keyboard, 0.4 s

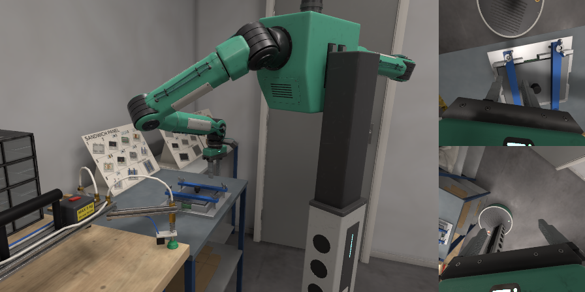R 517 89 1613, 0 100 -1, 93 0 36, 110. L -11 431 1260, 1 100 -1, -63 0 -77, 40. Base. Camera 550, 1 24 97, 100 -2 0

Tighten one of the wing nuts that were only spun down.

L> a38 r7 w13 q38
